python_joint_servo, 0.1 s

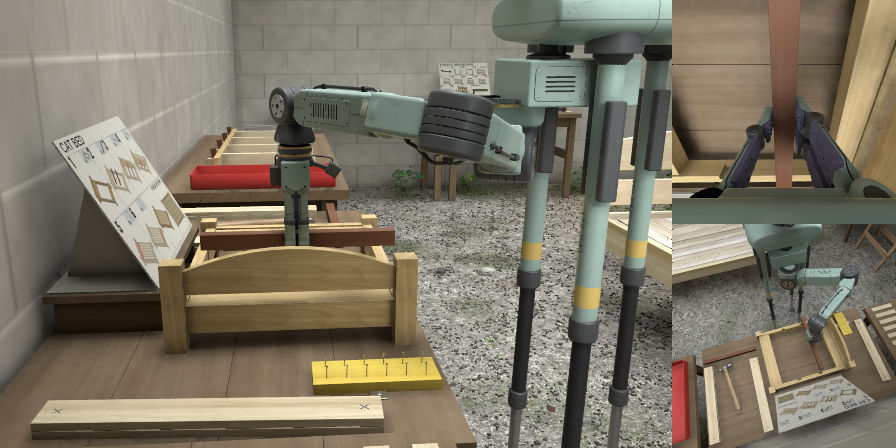R joints -65 103 82 120 -105 -91 -56, 632 24 145, 0 1 -100, 0 100 1, 23. Torso joints 594. Base. Camera 639 1213 489, -7 -96 -26, -100 7 -1
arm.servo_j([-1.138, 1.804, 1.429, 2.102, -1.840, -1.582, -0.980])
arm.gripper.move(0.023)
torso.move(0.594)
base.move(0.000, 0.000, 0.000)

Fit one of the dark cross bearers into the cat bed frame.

arm.servo_j([-1.063, 1.834, 1.489, 2.079, -1.800, -1.608, -1.018])
arm.gripper.move(0.012)
